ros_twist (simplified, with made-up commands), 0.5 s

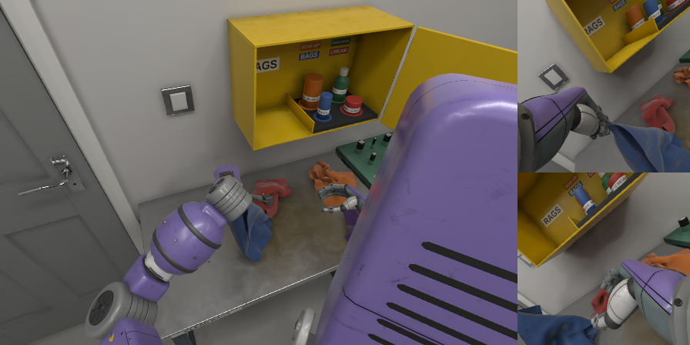R 515 -294 160, 36 88 -31, 93 -38 0, 50, tips 15 14 124, 21 79 125, 4 79 125, -12 80 122. L 575 -16 251, 27 -6 -96, -94 21 -27, 0, tips 14 -45 125, 22 -52 126, 4 -45 125, -13 -47 122. Base. Camera 89 118 824, 65 -28 -70, -38 -92 2

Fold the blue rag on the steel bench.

right_twist: {linear: {x: 0.000, y: 0.000, z: 0.000}, angular: {x: 0.00, y: 0.00, z: 0.00}}
right_gripper: {position: 0.051}
right_thumb: {thumb_x: 0.000, thumb_y: 0.000, thumb_z: 0.000}
right_index: {index_x: 0.000, index_y: 0.000, index_z: 0.000}
right_middle: {middle_x: 0.000, middle_y: 0.000, middle_z: 0.000}
right_ring: {ring_x: 0.000, ring_y: 0.000, ring_z: 0.000}
left_twist: {linear: {x: -0.028, y: 0.074, z: 0.149}, angular: {x: -0.09, y: -0.32, z: -0.05}}
left_gripper: {position: 0.000}
left_thumb: {thumb_x: 0.000, thumb_y: 0.000, thumb_z: 0.000}
left_index: {index_x: 0.000, index_y: 0.000, index_z: 0.000}
left_middle: {middle_x: 0.000, middle_y: 0.000, middle_z: 0.000}
left_ring: {ring_x: 0.000, ring_y: 0.000, ring_z: 0.000}
cmd_vel: {linear: {x: 0.000, y: 0.000}, angular: {z: 0.000}}
